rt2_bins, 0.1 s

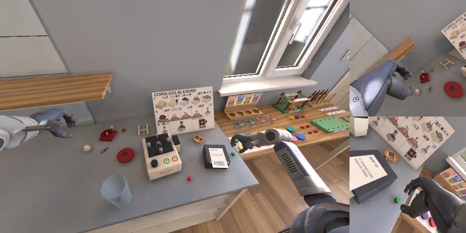R 504 -420 65, 0 1 -100, 97 26 0, 34, tips 15 22 124, 24 72 125, 6 71 125, -10 40 66, -21 39 60. L 477 320 338, 34 2 -94, -94 -8 -34, 26, tips 15 -26 125, 24 -68 126, 6 -67 125, -10 -40 66, -22 -39 60. Base. Head -7 39. Camera 118 -11 657, 76 -10 -64, -13 -99 0

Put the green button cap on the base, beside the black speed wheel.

0 128 128 125 128 128 128 163 128 128 128 128 128 128 128 128 128 128 128 128 128 128 128 128 128 128 128 128 128 186 128 128 128 128 128 128 128 128 128 128 128 128 128 128 128 128 128 128 128 128
